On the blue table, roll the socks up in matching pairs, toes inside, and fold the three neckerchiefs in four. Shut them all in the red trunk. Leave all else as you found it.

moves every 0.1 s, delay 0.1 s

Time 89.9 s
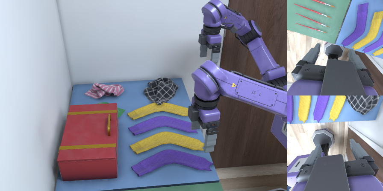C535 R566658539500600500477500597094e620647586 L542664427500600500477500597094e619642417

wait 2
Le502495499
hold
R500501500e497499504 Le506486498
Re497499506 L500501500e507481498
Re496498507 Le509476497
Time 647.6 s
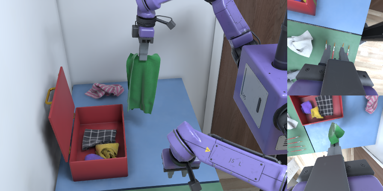C535 R498636505490599498490501599003e568588560 L522679407497593537600500510030e595628344

hold
hold
hold
hold
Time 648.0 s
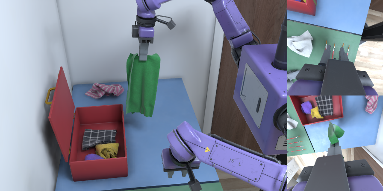C535 R498636505490599498490501599003e568588560 L522679407497593537600500510030e595628344

hold
hold
hold
hold
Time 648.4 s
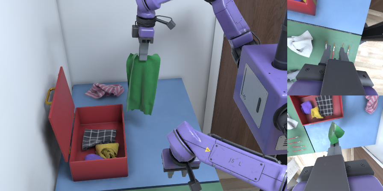C535 R498636505490599498490501599003e568588560 L522679407497593537600500510030e595628344

hold
hold
hold
hold
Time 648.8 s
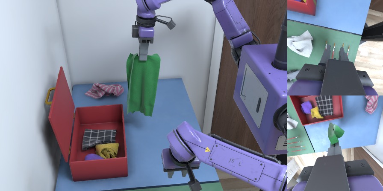C535 R498636505490599498490501599003e568588560 L522679407497593537600500510030e595628344

hold
hold
hold
hold
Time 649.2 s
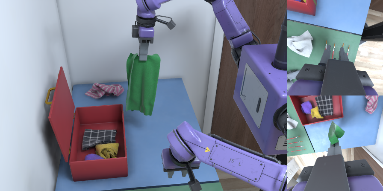C535 R498636505490599498490501599003e568588560 L522679407497593537600500510030e595628344

hold
hold
hold
hold
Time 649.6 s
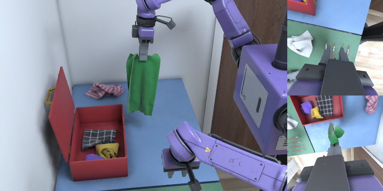C535 R498636505490599498490501599003e568588560 L522679407497593537600500510030e595628344

hold
hold
hold
hold
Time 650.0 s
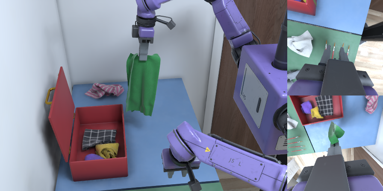C535 R498636505490599498490501599003e568588560 L522679407497593537600500510030e595628344

hold
R490498495500499500500
R480495490500497501500
R471493485500496502500
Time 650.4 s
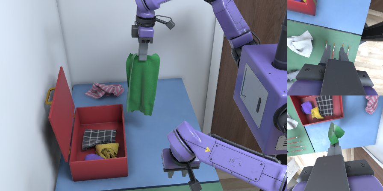C535 R496635504490599498489501599003e566588558 L522678408497593537600500510030e595628344

R468493483501495502500
R468492483501495503500
R468493484500495503500e476510474
R466495483500494503500e476513473
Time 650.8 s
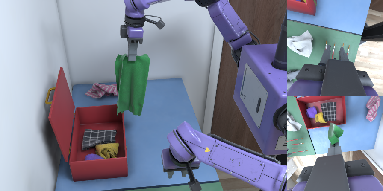C535 R485633499488599499484499599003e559590549 L522679407497593537600500510030e595628344

R464498482500494503500e474517470
R462500481501494503500e474519466
R461501480501494504500e475522463
R461501480501494504500
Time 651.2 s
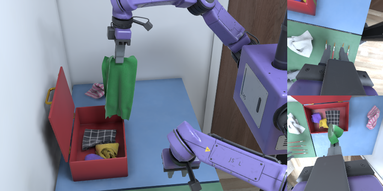C535 R474632493485599498477499597003e551596539 L521679407497593537600500510030e595628344

R463503481501494503500
R472510485
R481519490500497500500
R489526494500498498500
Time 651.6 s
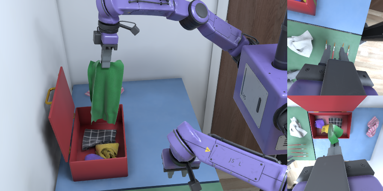C535 R464635488484599498472497596003e544605527 L521679407497593537600500510030e595628344

R493528496500498497500
R494529496501499496500
R494529496501499497500
R494528496501499497500
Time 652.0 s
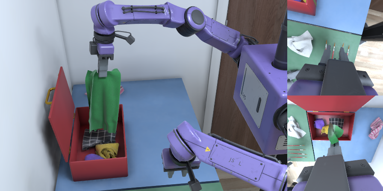C535 R462644486488599498470498595003e541610524 L522679407497593537600500510030e595628344

R495524498
R495521500500500498500
R496520500500500498500
R496520500500500498500
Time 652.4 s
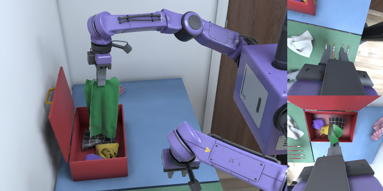C535 R460652486490599498470499595003e540613523 L522679407497593537600500510030e595628344

R496519499500500498500
R497514500
hold
hold
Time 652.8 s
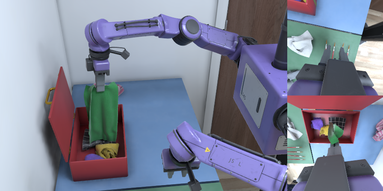C535 R459657486492600498470499595003e538616522 L521679407497593537600500510030e595628344

hold
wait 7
R499506505500500499500
R497513511500501499500
R496518516500502498500
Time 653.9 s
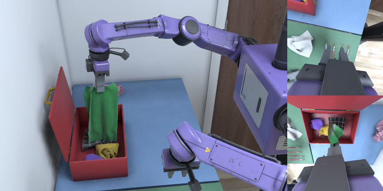C535 R459658487492600498470499595003e538617523 L522679407497593537600500510030e595628344

R495520519500503499500
R495521519501504499500
R496522519503504500500
R496522518503504500500
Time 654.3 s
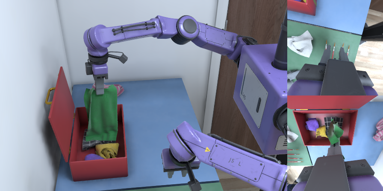C535 R457665493494600500474499597003e537617527 L522679407497593537600500510030e595628344

R496522517504504501500e497504512
R496522518504504501500
R496523518504504501500
R496522518504504500500
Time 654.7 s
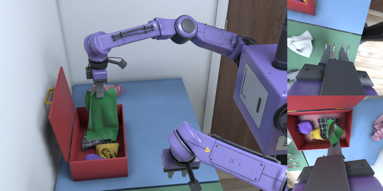C535 R456672499493600504478495597003e536618531 L522679407497593537600500510030e595628344

R496523518504504500500
R496522518503505501500
R497522517503505502500
R497522517504504502500
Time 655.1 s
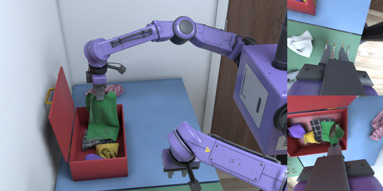C535 R454679504493599508483491598003e536620533 L521679407497593537600500510030e595628344

R497521517504504502500
R497521517504504502500
R497522517503504502500
R497522517503504502500
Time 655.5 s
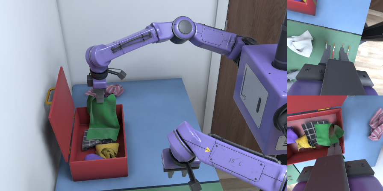C535 R453686509491599513488486598003e535621535 L522679407497593537600500510030e595628344

R497521517503504501500
R498515512503503501500
hold
hold
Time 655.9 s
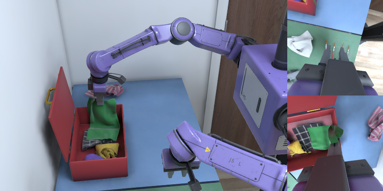C535 R453692514490598515491484598003e535622536 L522679407497593537600500510030e595628344

hold
hold
hold
R501501496502502501500
R503503491505504502500
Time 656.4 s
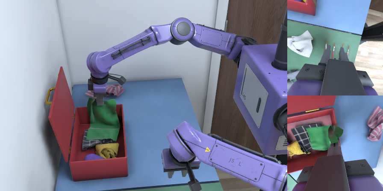C535 R453692514490598516492483598003e535622536 L522679407497593537600500510030e595628344

R504504487508505503500
R505504485509505504500
R504506483509505504500
R503509482509505504500
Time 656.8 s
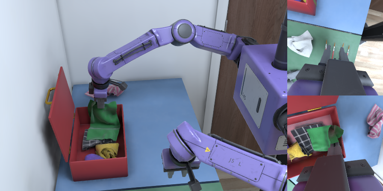C535 R454693509488596525498474597003e535622530 L522679407497593537600500510030e595628344

R501511481509504504500
R501511480509504504500
R501511480508504504500
R501511481508504504500
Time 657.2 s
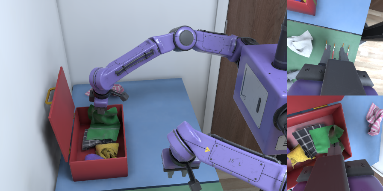C535 R454697504486593534503466594003e535624523 L522679407497593537600500510030e595628344

R501513483507503504500
R500515485506502503500
R500516486505502503500
R500516487504502502500
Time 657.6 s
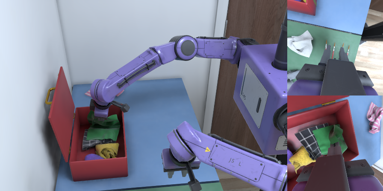C535 R454701498483589542508459591003e535632514 L522679407497593537600500510030e595628344

R501516487504502502500
R501517487503501502500
R500518489501500502500
R499519492498500501500
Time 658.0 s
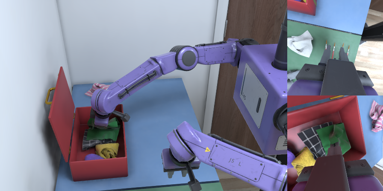C535 R455707494482587545510456589003e536639509 L522679407497593537600500510030e595628344

R498520494495499501500
R498519495494499500500
R498514497
hold
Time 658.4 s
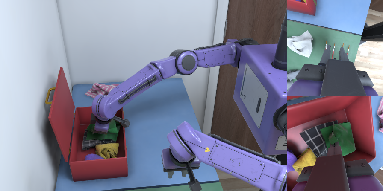C535 R454712492481589541510460591003e536641509 L522679407497593537600500510030e595628344

hold
hold
hold
R500503500496500499500
R499506499492499498500
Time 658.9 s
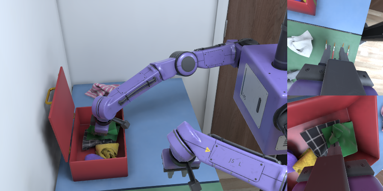C535 R454714492481590540509461592003e535643509 L522679407497593537600500510030e595628344

R499506496488498497500
R499505493485498496510
R499503491484498496508
R500502490483498496516e494495519
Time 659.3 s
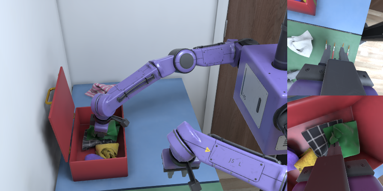C535 R454715490484595528507473596013e534641514 L522679407497593537600500510030e595628344

R500501489484498497500e495495520
R500499490485498497500
R500499489486498498500
R500499489486498498497
